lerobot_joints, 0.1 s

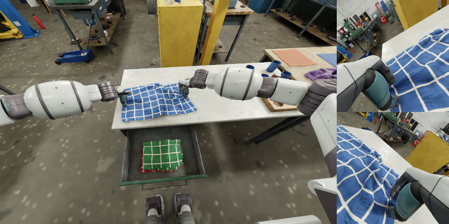R joints 87 49 -90 102 40 -50 54, 741 -170 821, 1 0 -100, 96 27 1, 28, tips 21 28 154, 29 77 155, 6 75 154. L joints 94 55 -100 109 32 -61 85, 705 254 821, 0 0 -100, -98 -17 0, 33, tips 21 -25 153, 30 -77 155, 6 -79 154. Torso joints 491. Base. Camera 177 -7 1444, 55 -5 -83, -9 -100 0
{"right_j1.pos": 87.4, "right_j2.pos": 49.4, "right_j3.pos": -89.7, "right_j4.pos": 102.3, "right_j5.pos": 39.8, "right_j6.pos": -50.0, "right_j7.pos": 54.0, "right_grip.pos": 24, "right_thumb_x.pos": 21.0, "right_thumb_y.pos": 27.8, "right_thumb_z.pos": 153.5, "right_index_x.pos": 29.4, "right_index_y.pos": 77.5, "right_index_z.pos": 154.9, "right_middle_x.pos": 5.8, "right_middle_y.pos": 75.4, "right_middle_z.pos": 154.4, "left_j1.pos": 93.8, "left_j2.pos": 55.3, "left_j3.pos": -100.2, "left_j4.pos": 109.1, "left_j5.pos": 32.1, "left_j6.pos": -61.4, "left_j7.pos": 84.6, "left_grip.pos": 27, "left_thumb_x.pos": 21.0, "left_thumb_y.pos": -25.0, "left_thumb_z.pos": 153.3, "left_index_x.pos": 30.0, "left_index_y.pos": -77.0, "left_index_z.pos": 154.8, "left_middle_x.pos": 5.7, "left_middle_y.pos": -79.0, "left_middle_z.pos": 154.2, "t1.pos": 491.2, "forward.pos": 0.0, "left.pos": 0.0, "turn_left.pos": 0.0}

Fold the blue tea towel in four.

{"right_j1.pos": 87.3, "right_j2.pos": 49.3, "right_j3.pos": -89.8, "right_j4.pos": 102.0, "right_j5.pos": 39.7, "right_j6.pos": -49.9, "right_j7.pos": 53.9, "right_grip.pos": 14, "right_thumb_x.pos": 21.0, "right_thumb_y.pos": 34.8, "right_thumb_z.pos": 153.5, "right_index_x.pos": 29.4, "right_index_y.pos": 71.5, "right_index_z.pos": 154.9, "right_middle_x.pos": 5.8, "right_middle_y.pos": 70.4, "right_middle_z.pos": 154.4, "left_j1.pos": 93.5, "left_j2.pos": 55.2, "left_j3.pos": -100.3, "left_j4.pos": 108.8, "left_j5.pos": 31.2, "left_j6.pos": -61.2, "left_j7.pos": 85.0, "left_grip.pos": 18, "left_thumb_x.pos": 20.9, "left_thumb_y.pos": -31.2, "left_thumb_z.pos": 153.3, "left_index_x.pos": 30.0, "left_index_y.pos": -71.0, "left_index_z.pos": 154.8, "left_middle_x.pos": 5.7, "left_middle_y.pos": -75.0, "left_middle_z.pos": 154.2, "t1.pos": 490.7, "forward.pos": 0.1, "left.pos": 0.1, "turn_left.pos": 0.0}
